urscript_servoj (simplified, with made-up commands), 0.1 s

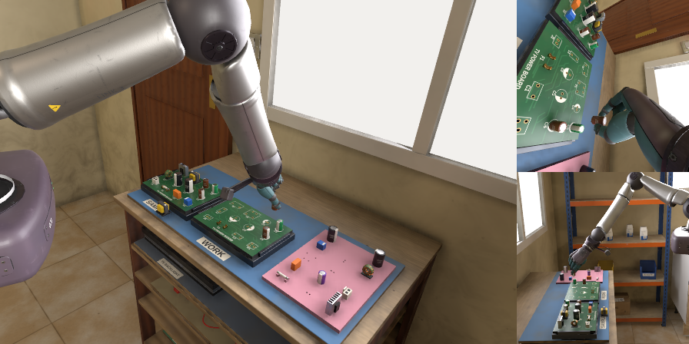R joints 17 68 32 89 -93 -10 -11, 644 149 919, 52 -5 -85, 10 100 0, 5, tips 15 32 124, 16 60 126, 7 45 63, -10 43 56, -22 42 51. Torso joints 831. Camera 215 -527 1407, 43 78 -45, 89 -46 6
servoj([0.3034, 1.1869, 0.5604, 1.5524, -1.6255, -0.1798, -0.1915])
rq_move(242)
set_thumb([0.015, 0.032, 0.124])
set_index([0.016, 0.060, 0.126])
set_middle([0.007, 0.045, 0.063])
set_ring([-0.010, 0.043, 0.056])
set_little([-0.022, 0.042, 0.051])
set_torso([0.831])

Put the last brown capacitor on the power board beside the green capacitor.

servoj([0.2131, 1.2136, 0.4351, 1.4935, -1.8498, -0.3432, -0.0205])
rq_move(255)
set_thumb([0.016, 0.043, 0.121])
set_index([0.017, 0.048, 0.121])
set_middle([0.006, 0.045, 0.063])
set_little([-0.021, 0.042, 0.051])
